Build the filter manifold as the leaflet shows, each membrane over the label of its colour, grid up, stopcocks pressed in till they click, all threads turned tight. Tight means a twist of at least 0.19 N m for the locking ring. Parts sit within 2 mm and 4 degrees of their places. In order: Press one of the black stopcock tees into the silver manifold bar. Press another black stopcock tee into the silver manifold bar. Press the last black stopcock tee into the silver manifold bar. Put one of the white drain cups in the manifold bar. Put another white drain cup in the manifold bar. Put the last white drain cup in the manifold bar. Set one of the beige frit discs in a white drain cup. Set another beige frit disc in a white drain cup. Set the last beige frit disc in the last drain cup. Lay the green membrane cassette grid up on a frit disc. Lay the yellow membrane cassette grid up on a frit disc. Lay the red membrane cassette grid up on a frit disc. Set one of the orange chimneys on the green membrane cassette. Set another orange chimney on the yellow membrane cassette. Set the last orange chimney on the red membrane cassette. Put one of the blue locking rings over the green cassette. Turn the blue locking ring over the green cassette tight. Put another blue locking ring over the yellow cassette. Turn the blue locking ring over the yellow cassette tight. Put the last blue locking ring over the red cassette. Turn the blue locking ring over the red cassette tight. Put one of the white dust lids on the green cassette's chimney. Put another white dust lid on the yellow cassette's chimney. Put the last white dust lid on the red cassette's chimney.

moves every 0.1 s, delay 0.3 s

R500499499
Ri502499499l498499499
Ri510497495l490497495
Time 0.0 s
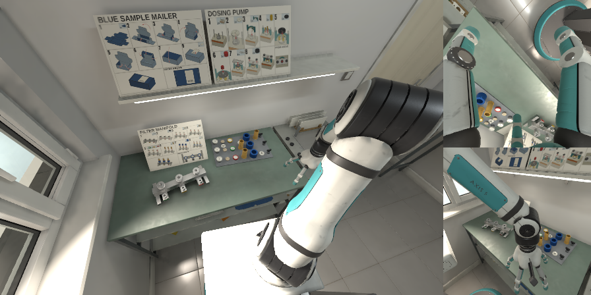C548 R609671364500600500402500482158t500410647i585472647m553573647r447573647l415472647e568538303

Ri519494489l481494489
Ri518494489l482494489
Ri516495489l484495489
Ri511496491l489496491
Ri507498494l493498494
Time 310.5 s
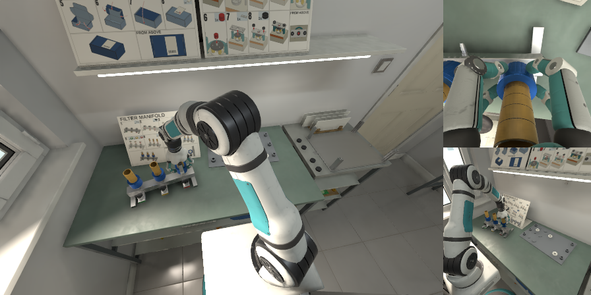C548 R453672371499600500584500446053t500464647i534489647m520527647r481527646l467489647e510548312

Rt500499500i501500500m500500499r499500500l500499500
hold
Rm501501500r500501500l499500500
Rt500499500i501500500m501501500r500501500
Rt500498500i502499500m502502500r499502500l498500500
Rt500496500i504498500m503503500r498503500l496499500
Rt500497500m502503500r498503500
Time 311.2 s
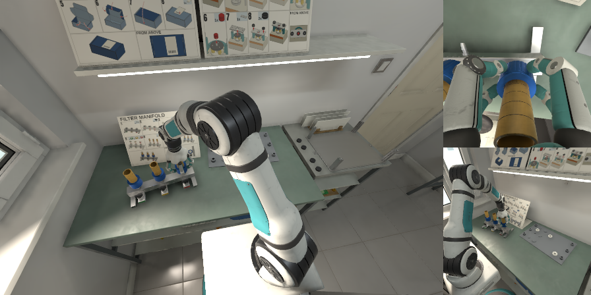C548 R453672371499600500584501446056t500462647i536489647m521528646r480528647l466489647e510548312

Rt500499500m502503501r497504500
hold
R501499499500485500500
R501499499500463500500m500501500
R501499500501451500500
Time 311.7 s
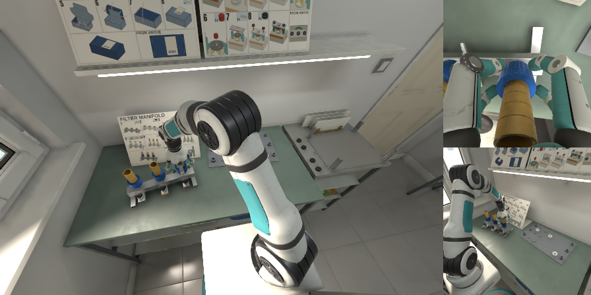C548 R453672371499600500584501446063t500459647i539487647m523532646r477531647l462488647e510548312

R501499500501448500500
R501498499500447500500
R501499499500447500500
R502499499500448500500
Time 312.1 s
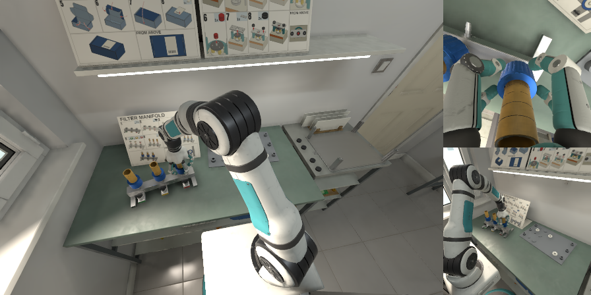C548 R453672371500600500599500488066t500459647i539487647m524533647r476533647l462487647e509548312

R502499499500448500500
R501498499500447500500
R501499500501447500500
R501499500501447500500
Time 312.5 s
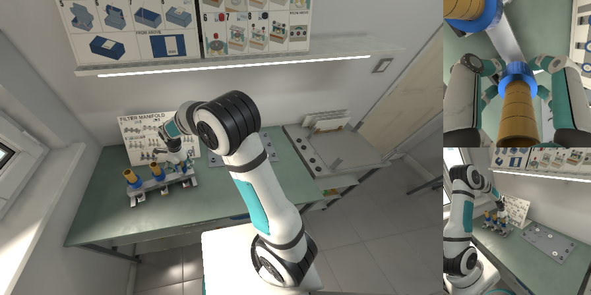C548 R453672371500600500579500562066t500459647i539487647m524533647r476533647l462487647e509548312

R501499499500447500500
R501499499500448500500
R501499499500448500500
R501498499500447500500
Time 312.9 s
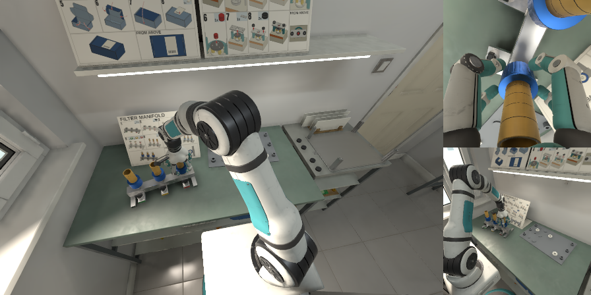C548 R453672371500600501511499599066t500459647i539487647m524533647r476533647l462487647e509548312

R501498499500447500500
R501499499500448500500
R501499499500448500500
R501499500501447500500
